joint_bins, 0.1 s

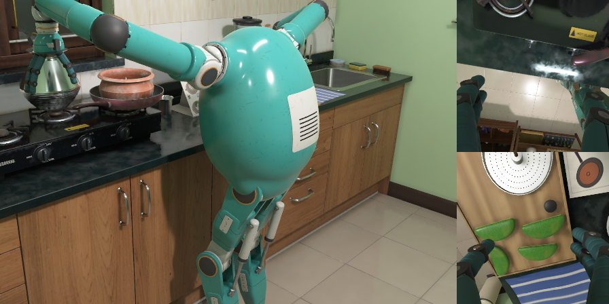R joints 55 114 -76 80 119 -67 -3, 291 -680 119, -1 1 -100, 93 -36 -1, 108, tips 0 -63 146, 12 62 147, -12 62 147. L joints 33 112 -10 96 -67 99 -79, 353 509 298, 0 0 -100, 0 -100 0, 126, tips 0 75 145, 12 -74 147, -12 -74 147. Torso joints 474. Base. Camera -912 1399 661, 54 -76 -36, -81 -59 3

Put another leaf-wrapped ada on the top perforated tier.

123 118 123 106 137 129 107 219 128 128 128 128 128 128 128 128 128 128 128 128 128 128 128 128 255 128 128 128 128 128 128 128 128 128 128 128 128 128
